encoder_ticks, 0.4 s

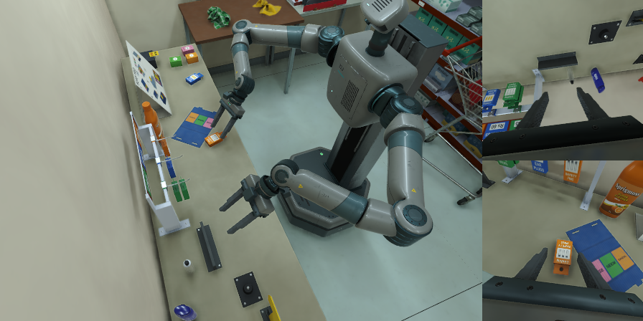R joints 79 48 -95 124 41 -68 -109, 638 -185 66, 59 15 -79, 25 -97 0, 76. L joints 92 57 -88 108 55 -66 58, 754 340 227, 71 0 -71, -1 100 0, 72. Torso joints 605. Base. Camera 839 711 1093, -19 -55 -81, -94 34 0
2950,2600,968,3456,2518,1274,810,76,3100,2694,1043,3275,2675,1294,2713,72,605,0,0,2048

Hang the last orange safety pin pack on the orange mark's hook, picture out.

2941,2604,965,3450,2509,1283,807,76,3100,2694,1043,3275,2675,1293,2714,72,605,0,0,2048
